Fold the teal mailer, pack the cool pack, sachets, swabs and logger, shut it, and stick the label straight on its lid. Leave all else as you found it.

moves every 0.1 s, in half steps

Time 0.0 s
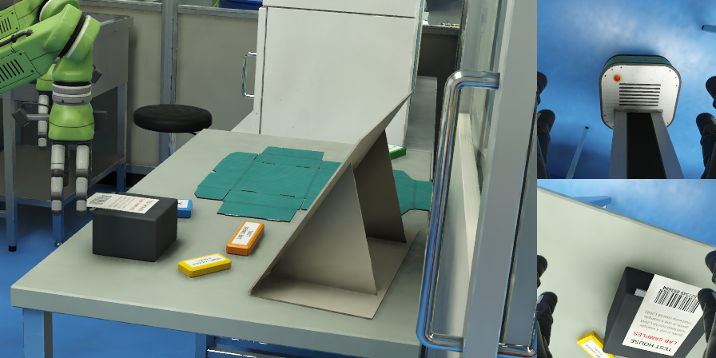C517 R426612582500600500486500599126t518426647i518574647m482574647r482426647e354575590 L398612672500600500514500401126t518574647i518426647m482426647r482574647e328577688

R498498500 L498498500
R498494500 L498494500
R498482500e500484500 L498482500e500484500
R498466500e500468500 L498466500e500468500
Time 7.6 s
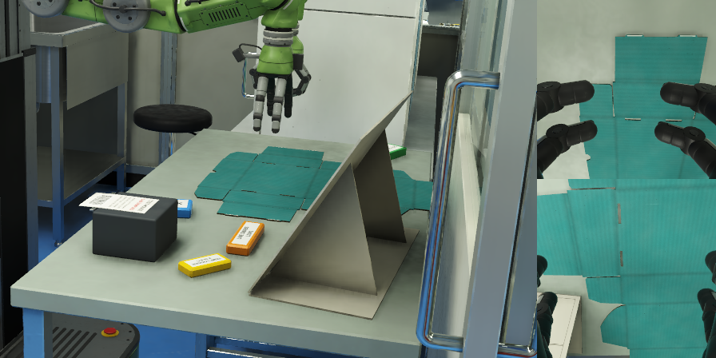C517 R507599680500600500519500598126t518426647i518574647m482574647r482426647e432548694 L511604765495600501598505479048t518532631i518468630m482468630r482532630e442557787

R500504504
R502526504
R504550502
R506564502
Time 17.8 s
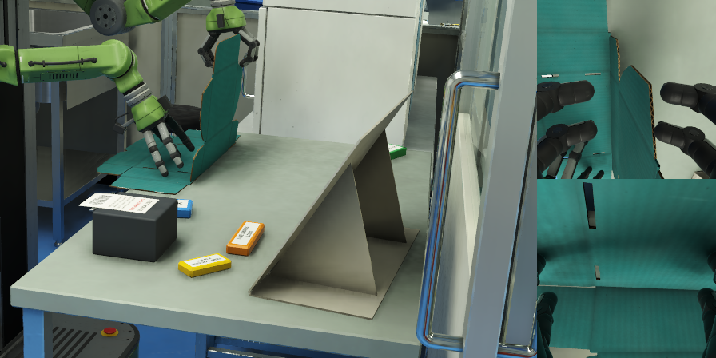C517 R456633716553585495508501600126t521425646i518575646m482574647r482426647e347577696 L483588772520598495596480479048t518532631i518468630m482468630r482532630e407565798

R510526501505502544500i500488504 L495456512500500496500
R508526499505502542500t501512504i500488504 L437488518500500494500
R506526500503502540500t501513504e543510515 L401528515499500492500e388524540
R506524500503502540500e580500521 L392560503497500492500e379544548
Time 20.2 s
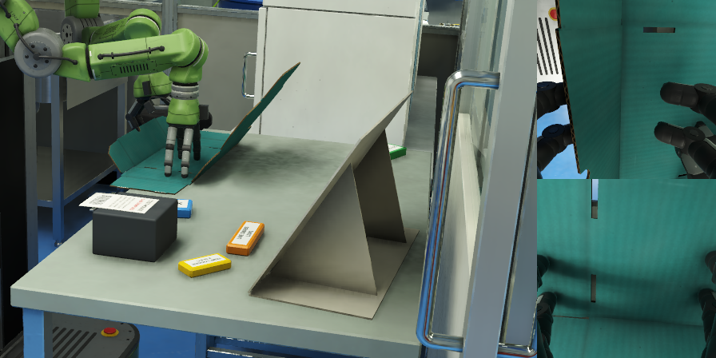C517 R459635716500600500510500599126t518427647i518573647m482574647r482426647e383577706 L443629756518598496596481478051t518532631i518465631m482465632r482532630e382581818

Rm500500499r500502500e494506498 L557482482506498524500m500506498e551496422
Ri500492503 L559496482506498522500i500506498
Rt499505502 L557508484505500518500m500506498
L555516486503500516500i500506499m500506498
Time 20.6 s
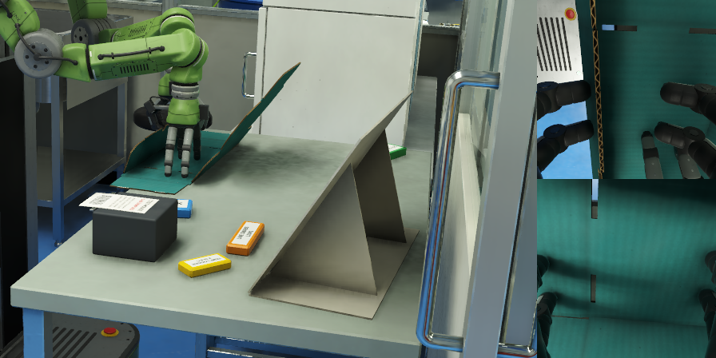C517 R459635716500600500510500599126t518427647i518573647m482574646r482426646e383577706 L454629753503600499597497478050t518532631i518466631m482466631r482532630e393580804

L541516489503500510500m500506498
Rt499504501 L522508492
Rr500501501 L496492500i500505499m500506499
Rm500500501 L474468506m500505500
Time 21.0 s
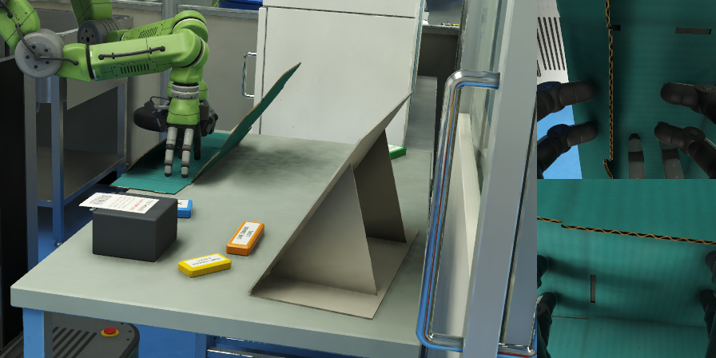C517 R459635716500600500510500599126t518427647i518573647m482574646r482426646e383577706 L456628753500600500597500478047t518532631i518470630m482470629r482532630e398580800

Ri500493503 L473446516500498500500
Rt499503502 L490432529502498500500m500502500
Rt499503501i500493502 L507436546504492500500i500501500m500501500
L514452563508484499500i500497500m500498500
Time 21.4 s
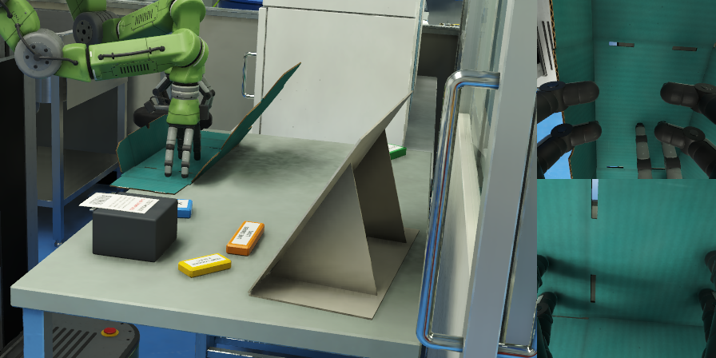C517 R459635716500600500510500599126t518427647i518573647m482574647r482426647e383577706 L455615761501600501598499482045t518532631i518472630m482472630r482532630e395576802

L517464575512480499500i500496501m500497501
Rt499503501 L516466579512478497500m500496501
L512474563510482497500
Ri500494502 L506488530
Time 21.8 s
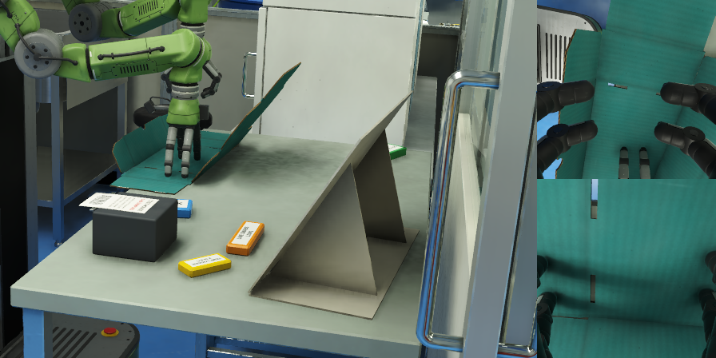C517 R459635716501600500510500599126t518426647i518573647m482574647r482426647e383577706 L458609775502600507600498495048t518532631i518468631m482468631r482532630e392571803

hold
Rt499502501
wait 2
L500500500
Ri500495503
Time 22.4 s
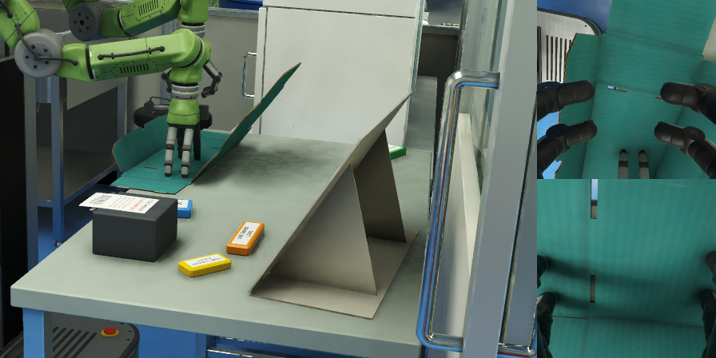C517 R459635716501600500510500599126t518426647i518573647m482574647r482426647e383577706 L458609775502600508600498495048t518532631i518468631m482468631r482532630e392570803

L500500498
hold
Ri500495502
Rm500499500
Lr500501500
Ri500495501 Lt500504505i500495505m500495505r500506505
Lt500514513i500482514m500482514r500518514
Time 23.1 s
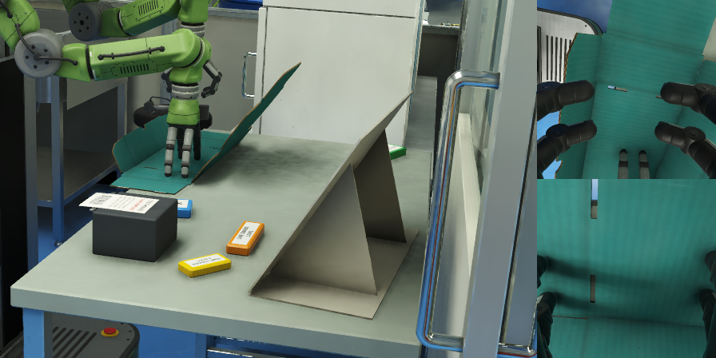C517 R459635716500600500510500599126t518426647i518573647m482574647r482426647e383577706 L458609775502600508600498495050t518533632i518467632m482467632r482533631e392570803

Ri500496501 Lt500529516i500468516m500468516r500532516
Lt500532510i500465509m500466509r500534510
Lt500525503i500477503m500478503
Lt500514500m500489500r500511500
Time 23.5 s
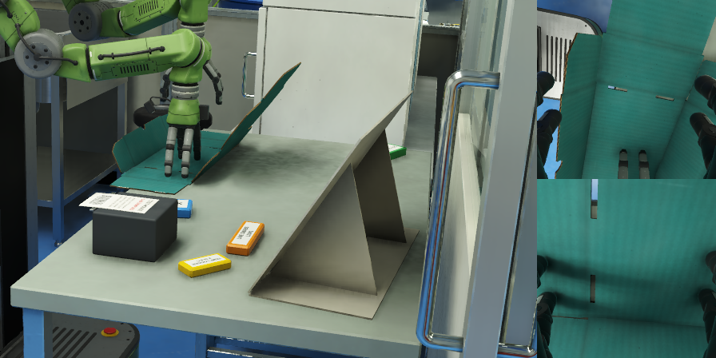C517 R459635716500600500510500599126t518426647i518573647m482574646r482426647e383577706 L458609775502600508600498495123t518568647i518429647m482429647r482571647e392570803

Lt500506499i500497500m500497500r500503500
Rr500502500
L502502502500496500500t500496500i500503500m500503500r500497500
L515508513502474496500t500491500i500508500m500508500r500491500e502502498
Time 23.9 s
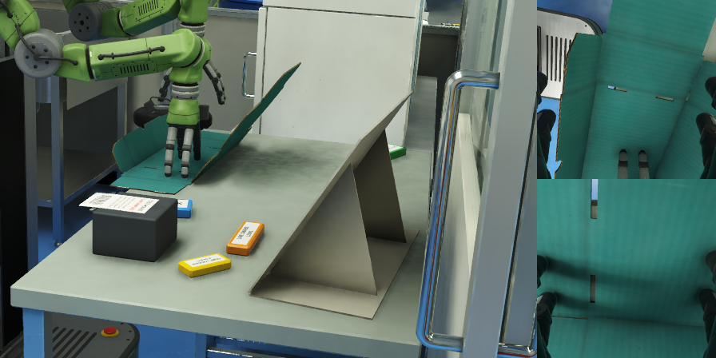C517 R459635716500600500510500599126t518426647i518574647m482574646r482426646e383577706 L458609776502600508600498496126t518573647i518427647m482427647r482573647e392570803

Rr500502501 L528514526502452494500t500488500i500511500m500511500r500489500e504502496
L534516532499442492500t500490499i500510499m500511499r500489499e508506493
Ri500496501 L534516534499440492500t500497500i500501500m500501500r500499500
L534518534499440490500t500497502i500509502m500509502r500491502
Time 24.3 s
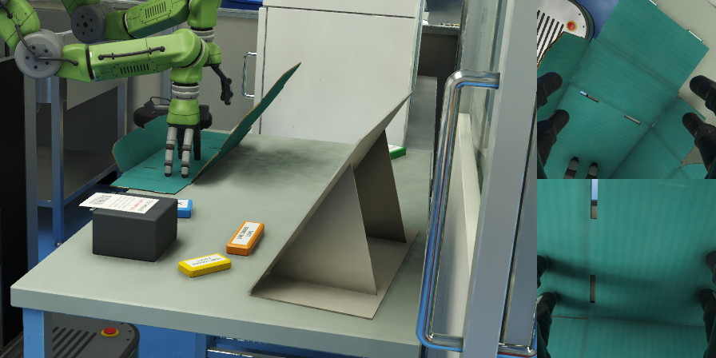C517 R459635716500600500510500599126t518426647i518574647m482574646r482426646e383577706 L465612782503600509593493536106t518560647i518438647m482439647r482561647e394572802

Rt500502501 L534518534501440490500t500503500i500504500m500503500r500497500
Ri500497502 L534518534501440492500t500500499i500502499m500502499
L536516532501440492500t500498499i500500499m500499499
L534516532501440492500t500494500i500506500m500506500r500494500
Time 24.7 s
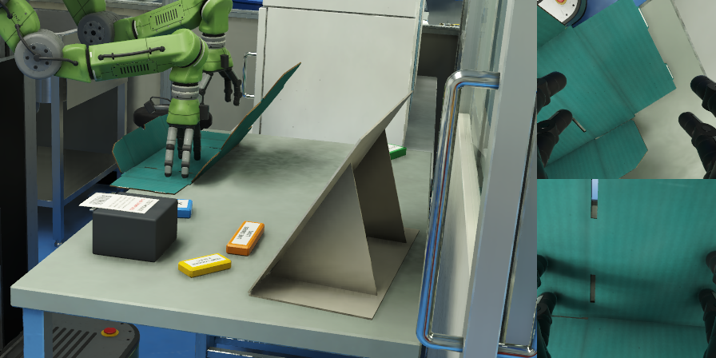C517 R459635716500600500510500599126t519426647i518574647m482574646r482426646e383577706 L472616790505599511567488573103t518560647i518442647m482442647r482558647e398576801

L534516534501440490500t500487501i500519501m500519501r500482501
Rr500502502 L534516534499440490500t500498500i500503500m500503500r500497500
Rt499502501 L534516532499440492500t500503499i500493499m500493499r500507499
L538518529501444492500
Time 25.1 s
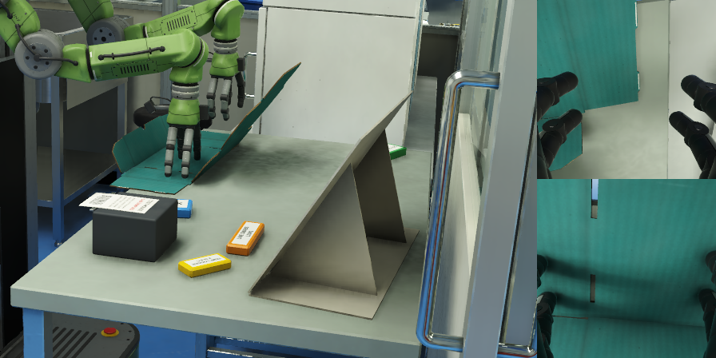C517 R459635716500600500510500599126t519426647i518574647m482574646r482426647e383577706 L480620797505599514527485595090t518555647i518449647m482448647r482551647e404579800

L544518525502446494500
Rm500499501 L557518514500452496500t500501500
Rt499501500r500503500 L572520501498460500500
L587522488498468504500
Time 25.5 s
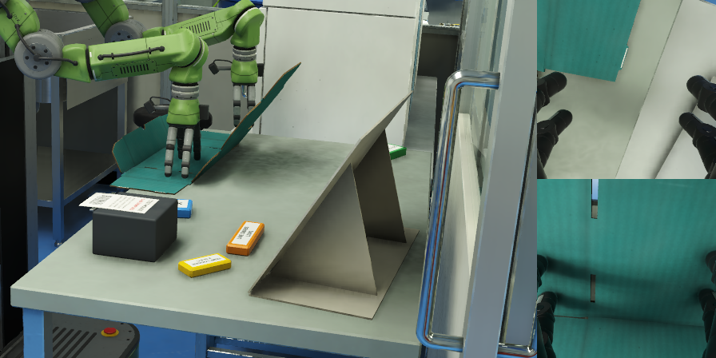C517 R459635716501600500510500599126t519426647i518574647m482574647r482426647e383577706 L492624801502599515492485599100t518558646i518442647m482442647r482558646e417580799

Ri500497501 L592522474496476506500
L552524446494488502500
L499522428492498499500
Ri500498501 L456514451496508494500
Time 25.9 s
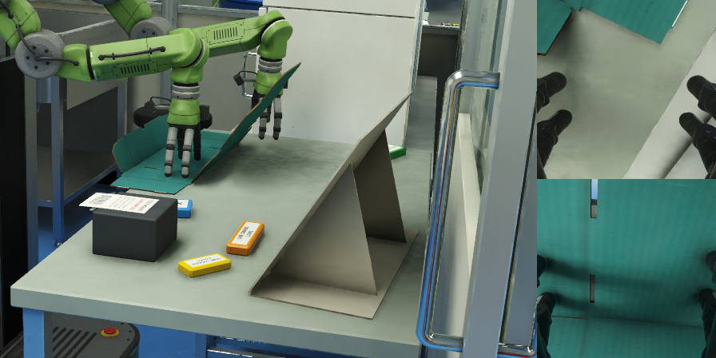C517 R459635716500600500510500599126t519426646i518574647m482574647r482426646e382577706 L503630791497599511481488597100t518558646i518442647m482442647r482558646e429577796

L435504490499518490500
Rt499502501 L428496507499530486500
L428490501499538484500
L434478480501544482500
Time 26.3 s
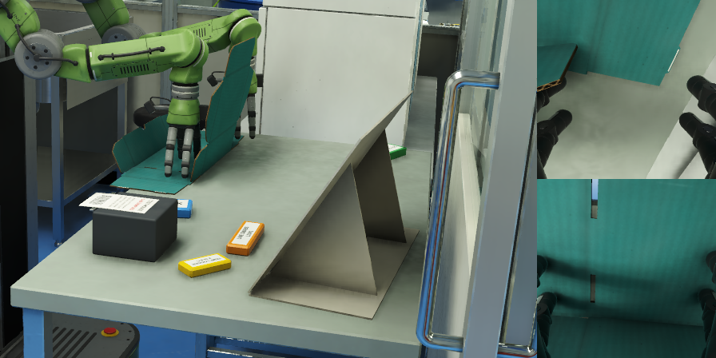C517 R459635716500600500510500599126t519426647i518574647m482574647r482426646e383577706 L489629790509599510499490600100t518558646i518442647m482442647r482558646e410583799

L445470460501542482500
Rm500498500 L458474441499534486500
Rt499503501 L469482428497524490500
L479494425
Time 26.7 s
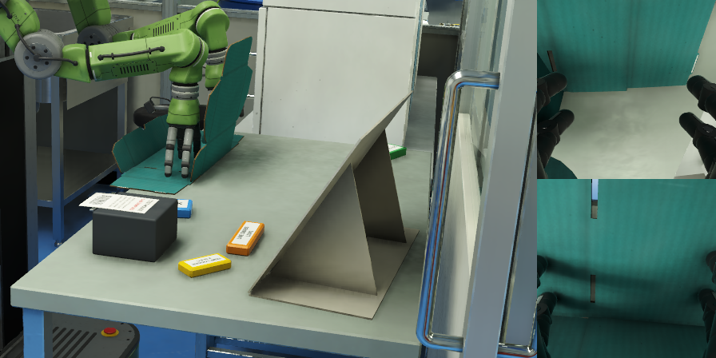C517 R459635716500600500510500599126t518426647i518574647m482574646r482426646e383577706 L480623778522597506522489597100t518558646i518442647m482445647r482558646e397584801

L487504429
L502512442
Rr500503502 L511514457m500496499
L510512475
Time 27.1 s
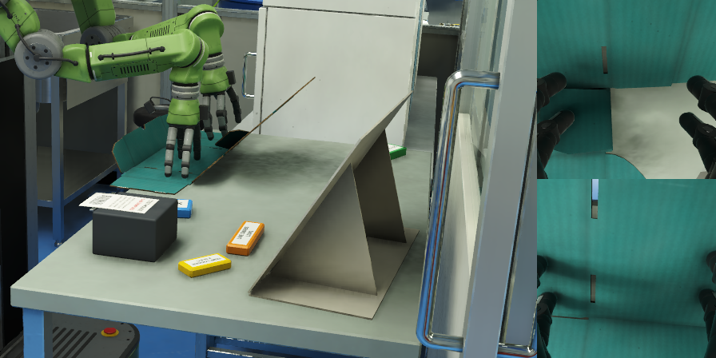C517 R459635716500600500510500599126t518426647i518574647m482574646r482426646e383577706 L479625766523597505523489597100t518558646i518442647m482444647r482558646e401584799

Rt499503502 L501504492
Ri500498500m500498501 L482486503496502500500m500497500
L463472509494502500500
L453468509494500502500
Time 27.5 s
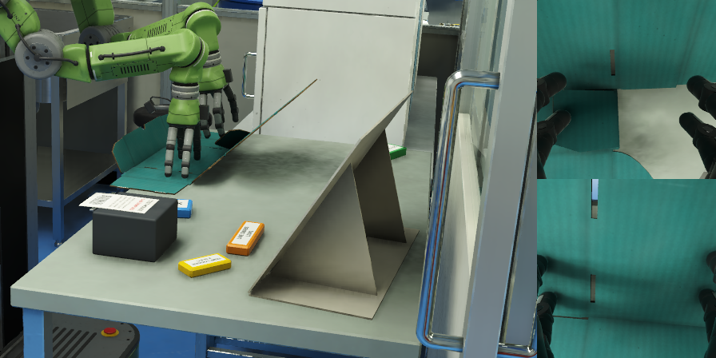C517 R459635716500600500510500599126t518426647i518574646m482574646r482426647e383577706 L476623765523597503524492597100t518558646i518442647m482440646r482558646e398584800

Rt499503501 L454470507494500502500
L472482506m500501500
Lm500502500
Ri500497502m500497502r500502501
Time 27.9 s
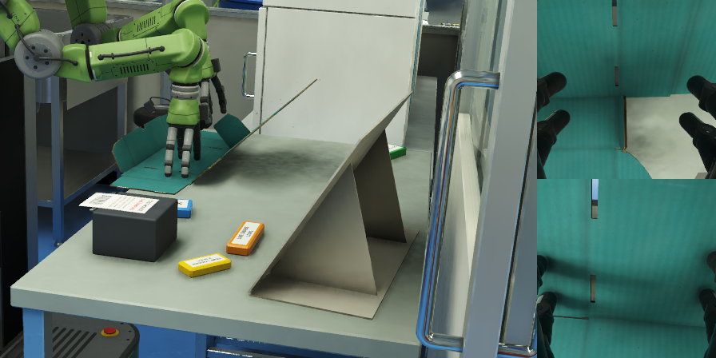C517 R459635716501600499510501599126t518426647i518574646m482574646r482426647e383577706 L469619767522598500524495597100t518558646i518442647m482440646r482558646e393583803

Rt499502501
Rt499502500r500502500 L500500498
Rt499501500
hold
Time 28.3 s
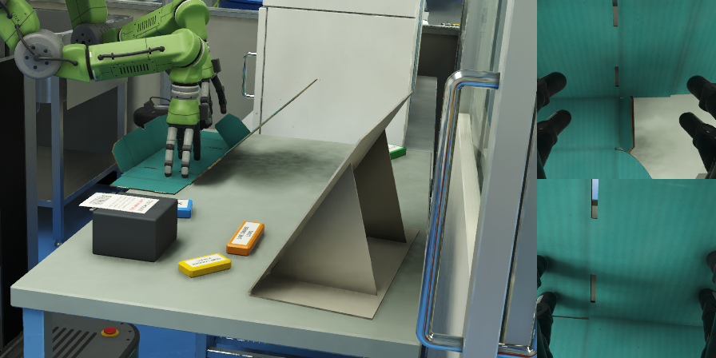C517 R459635716501600500510500599126t518426647i518574647m482574647r482426646e383577706 L469619767522598500524495597100t518558646i518442647m482441646r482558646e393583803

hold
Rm500497501 L506502498501500510500
L510506497504498524500
L512506495506498530500
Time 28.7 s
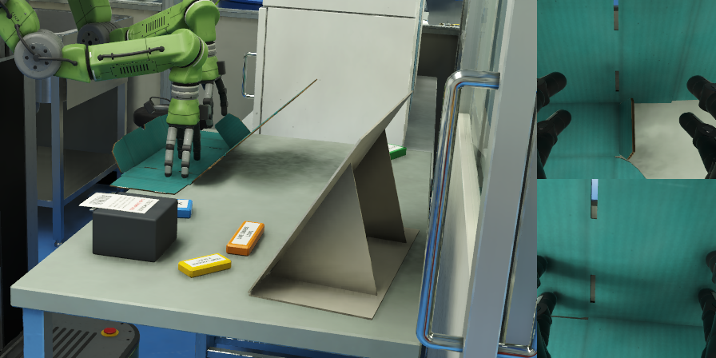C517 R459635716501600500510500599126t518426647i518574647m482574647r482426646e383577706 L470619766511599502524496597100t518558646i518442647m482441646r482558646e398582800

L514506493506500532500
L514506493504500532500
Rr500503501e496506500 L512506495504498532500e556458476
L512506495504498532500
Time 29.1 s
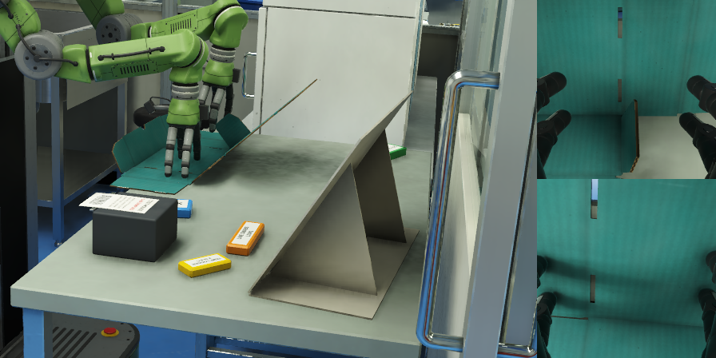C517 R459635716500600500510500599126t518426647i518574647m482574647r482426646e383578706 L472621765487599505524498597100t518558646i518442647m482441646r482558646e411576794

Ri500498501 L512506495504500530500
L512508495506500530500
Rm500497501r500503502 L510506495506500530500
L506504498503498520500
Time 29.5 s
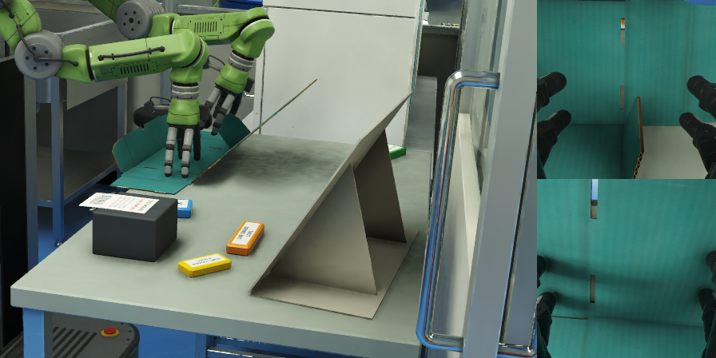C517 R459635716500600500510500599126t518426647i518574647m482574647r482426646e383578706 L474622764465593509524500597100t518558646i518442647m482441646r482558646e424565789

Rt500501500m500497500 L502502500501498508500
hold
L498500500
hold
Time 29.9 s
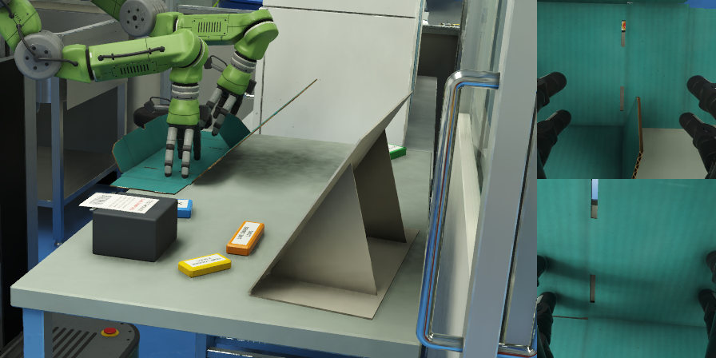C517 R459635716500600500510500600126t519426646i518574647m482574646r482426647e383578706 L474622765464593509524500597100t518558646i518442647m482441646r482558646e426564789

Rt499501501m500498501
Rt499502501 Lm500510501r500490501
Ri500498500
Lm500510501r500490501
Rm500498502r500503501 Lm500510500r500490500
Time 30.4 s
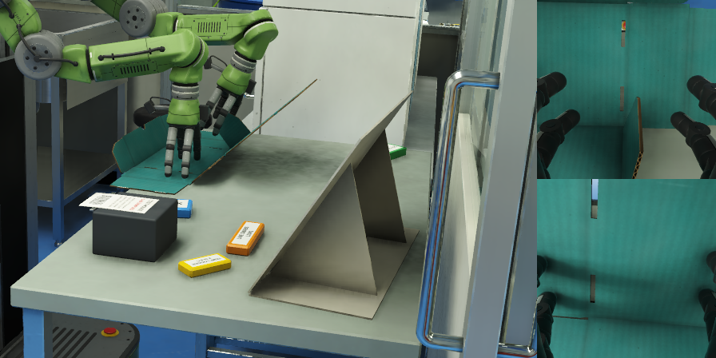C517 R459635716500600500510500600126t518426646i518574646m482574646r482426647e383578706 L474622765464593509524500597100t518558646i518442647m482450647r482549647e426564789

Rt499503501 Lm500510500r500490500
Lm500510500r500490500
Ri500498501 Lm500510499r500490499
Rt500503502i500498502 Lm500510499r500490499
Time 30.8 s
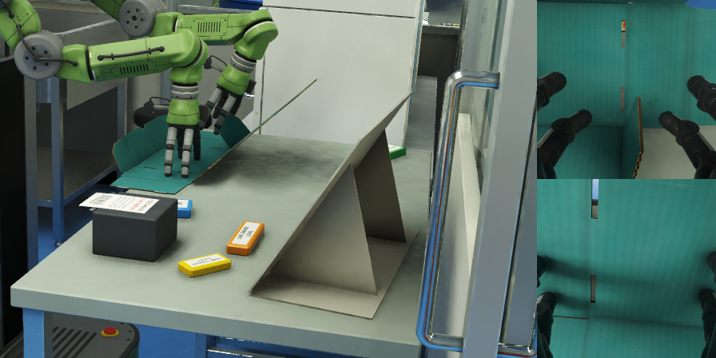C517 R459635716501600500510500600126t518426646i518574646m482574647r482426647e382578706 L474622765464593509524500597100t518558646i518442647m482462647r482537647e426564789

Lm500510499r500490499
Lm500510498r500490498
Lm500510498r500490498
Rt499503501 Lm500509498r500491498
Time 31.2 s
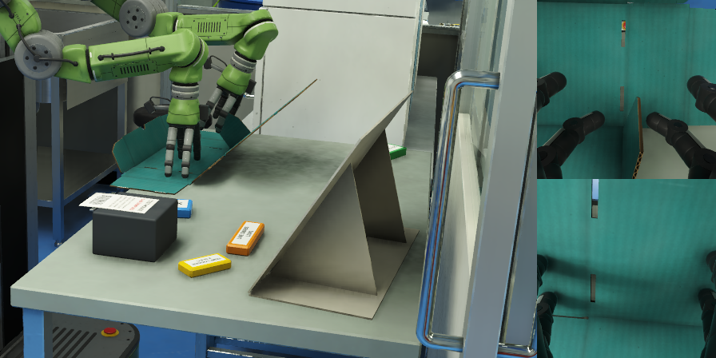C517 R459635716501600500510500600126t519426647i518574647m482574647r482426647e383578706 L474622765464593509524500597100t518558646i518442647m482474645r482525645e426564789

Lm500507499r500492499
Rm500497500r500503500 Lm500507499r500493499
Lm500507499r500493499
Rt499502500i500497500 Lm500507499r500493499
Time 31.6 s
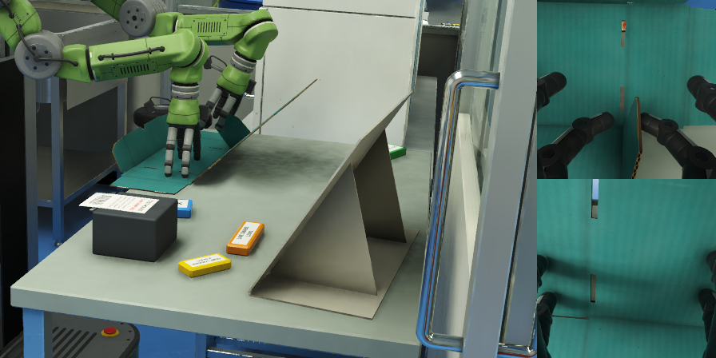C517 R459635716500600500510500600126t518426647i518574647m482574646r482427646e383578706 L474622765464593509524500597100t518558646i518442647m482483644r482516644e426564789

Rr500502501 Lm500507499r500493499
Rm500498501 Lm500507499r500493498
Lm500507499r500493498
Lm500507498r500493498
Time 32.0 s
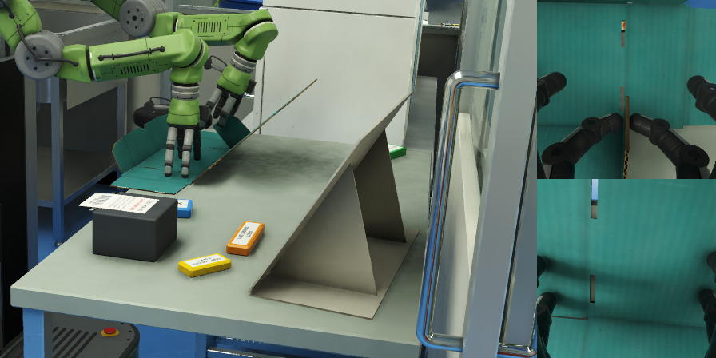C517 R459635716500600500510500600126t518426646i518574646m482574646r482426646e383578706 L474622765464593509524500597100t518558646i518442647m482491643r482509642e426564789

Lm500507498r500493498
Ri500497502 Lm500507497r500493498
R496514498500498498500t499503502 L494504500500500494500m500507497
R498510500499500492500m500498502 L484514503495500480500e449532520
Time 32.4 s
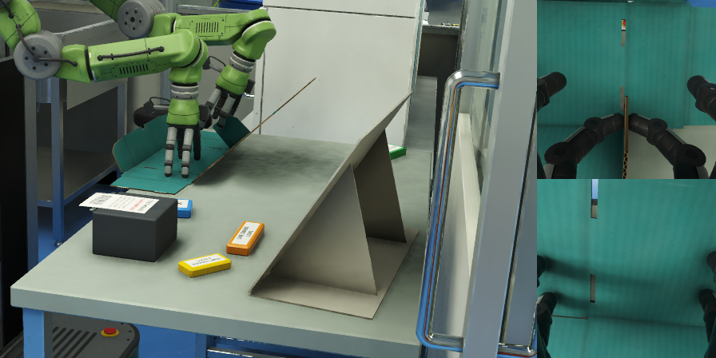C517 R459635716502600500510500600126t519426647i518574646m482574646r482427646e382578706 L474623765468594508524500597100t518558646i518442647m482492643r482507643e425565789

R500508502499500486500t499504502e474502498 L474520506492502468500
R502508502499500486500r500501501 L474522506491500463500
R502510500499500486500r500499500 L482524505491500463500
R504510500499500488500m500501499 L486524505491500463500
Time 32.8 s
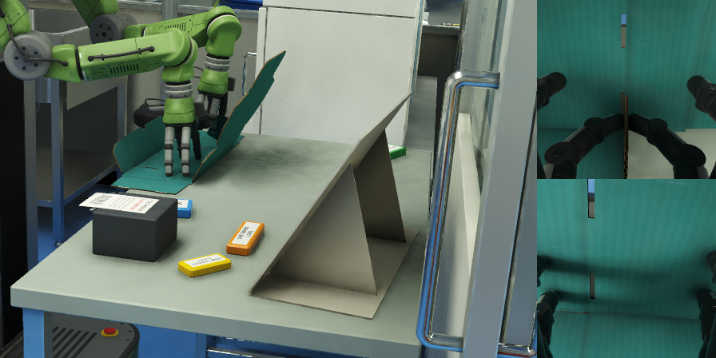C517 R459635716511599499510500599126t519425647i518574647m482572648r482427647e378578705 L469627766495600502524500597100t518558646i518442647m482493642r482507643e407576796

R504510500499500488500 L488524505491500463500
R504510498499500488500 L490526503491500463500
R500510498499498490500 L490528503492500465500
R500510498499498490500r500499500 L492528503492500470500
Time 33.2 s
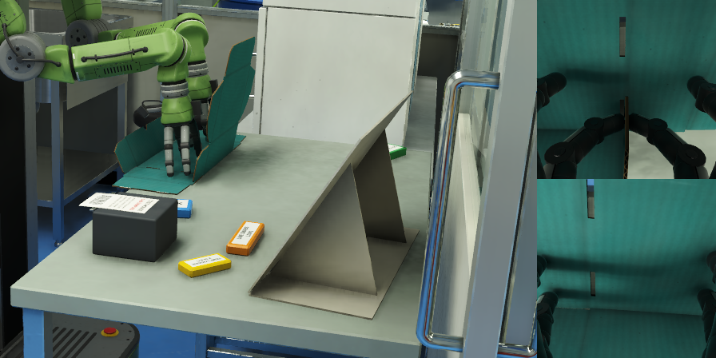C517 R460634716518598498510500599126t519425647i518574647m482574647r482427647e374579705 L468632766521598495524499597100t518558646i518442647m482493642r482507643e390581805

L496528500492500478500
R502512498500498496500 L500528500497500488500
L502526500
hold
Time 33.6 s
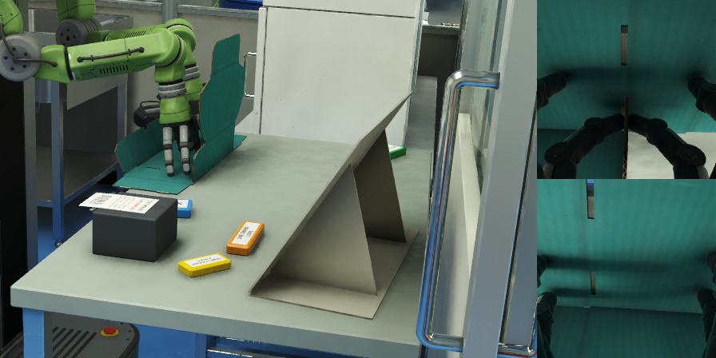C517 R460634716521598498511500599126t518425647i518574647m482574647r482426647e372579704 L467633766529595492524501597100t518558646i518443646m482493642r482507643e383581809

hold
R502488500 L502526502502500498500
R499466492500500500500 L502524502502500496500
R493464452496504500500t501500500i500499500 L502524502502500496500
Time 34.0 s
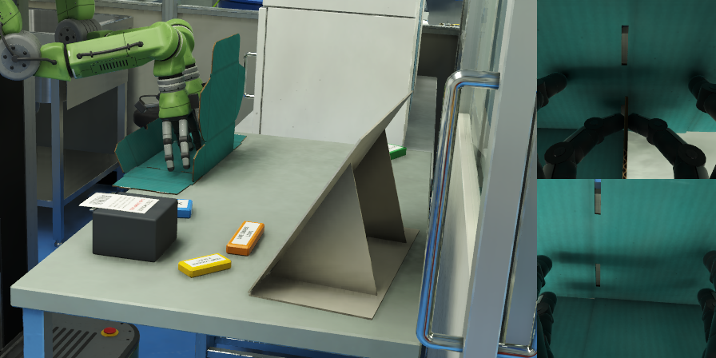C517 R459630714521598497511500599126t518430648i518572648m482574647r482426647e372578704 L467633766531595491524501597100t518559646i518443645m482493642r482507643e382582809

R482482409492506501500t501497499i500501500
R476492387492508503500i500502499
R476494383490510503500t500498499
R476494385490510503500
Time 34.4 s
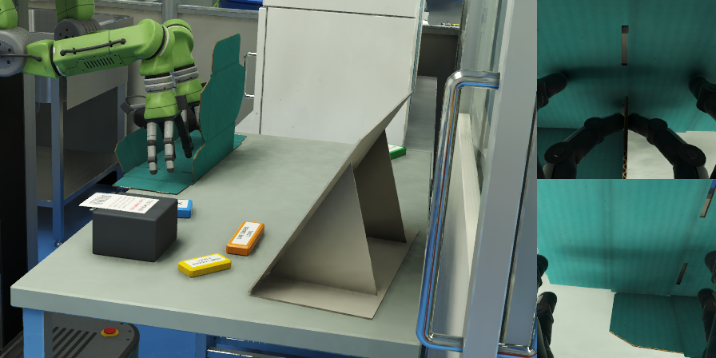C517 R454628691519598491517506598126t519426647i518573647m482574647r482426647e367577706 L467633766531595491524501597100t518559646i518443645m482493642r482507643e382581809

R476494387490510503500
R478494387488510503500
R487494393488510503500
R526496418492508503500
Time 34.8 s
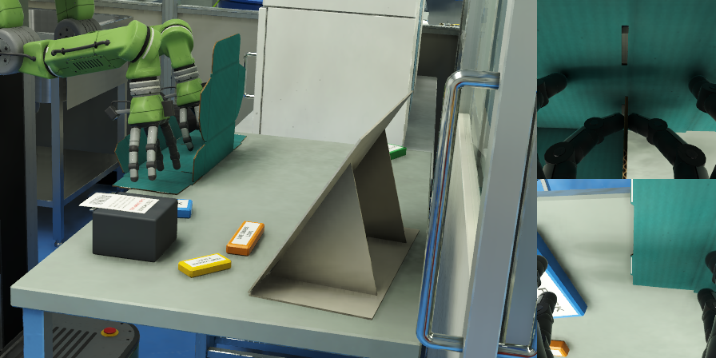C517 R449626668517597483524512596126t518426647i518574647m482574647r482426647e368576708 L467633766531595491524501597100t518559646i518443645m482493642r482507643e382581809

R572500447
R604500467
R609504486
R582514530502500498500
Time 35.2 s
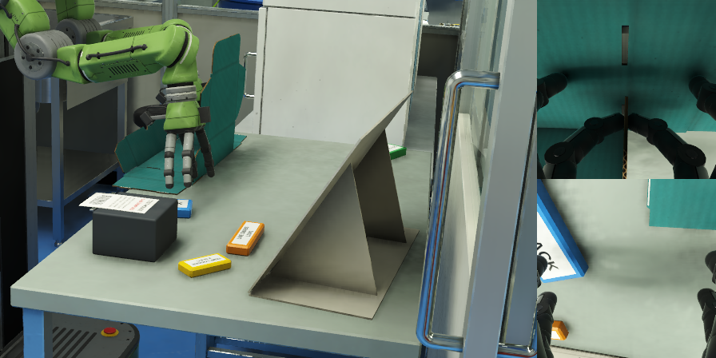C517 R470627662516597482524513596126t518426647i518574647m482574647r482426647e387577700 L467633766531595491524501597100t519559646i518443645m482493642r482507643e382581809

R541520565506500498500
R492516559
R456506535502500498500
R438502526
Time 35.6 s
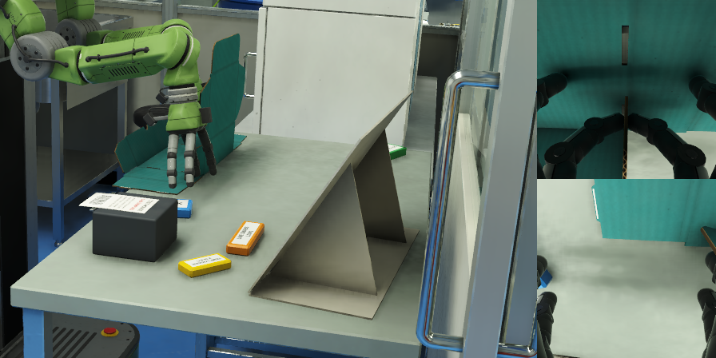C517 R466629673518597485525511596126t518426647i518574647m482574647r482426647e384578702 L467633766531595491524501597100t519559646i518443645m482493642r482507643e382581809

R432502533
R439500546i500501500
R450500560
R473502570
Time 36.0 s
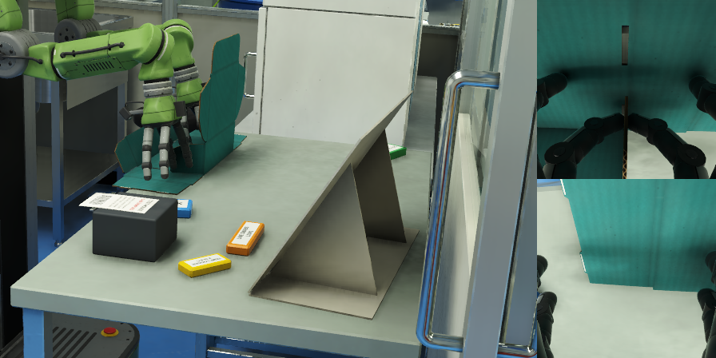C517 R453629684518597485525511596126t518426647i518573647m482574647r482426647e369578706 L467633766531595491524501597100t518559646i518443645m482493642r482507643e382581809

R493502577
R513502575
R525502566
R536502550m500504499e534498498
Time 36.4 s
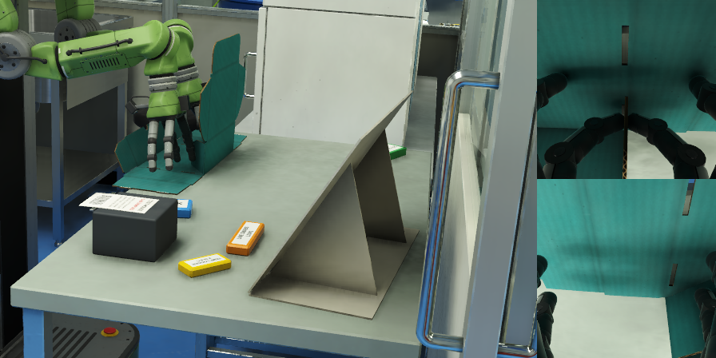C517 R456629699518597484525511596126t518426647i518574647m482571648r482426647e368578705 L467633766531595491524501597100t518559646i518443645m482493642r482507643e382581809

R540502531e536498501
R529502516m500504498e524500502
R508502499e504500500
R484496471e478498500
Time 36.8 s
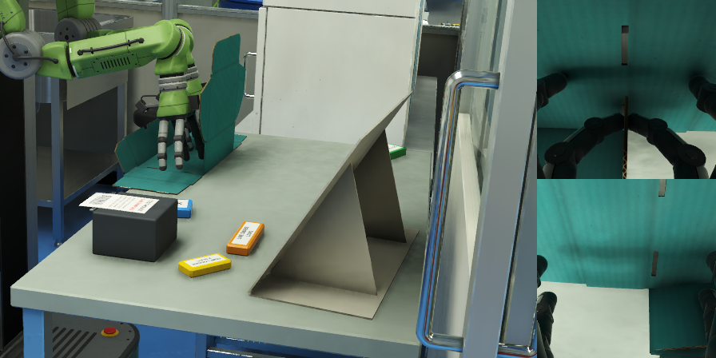C517 R459629701518597485525511596126t518426647i518574647m482575646r482426647e373578705 L467633766531595491524501597100t519559646i518443645m482493642r482507643e382581809

R464492444e460492503 Le498504502
R462496418
R472500412
R486502441m500499501
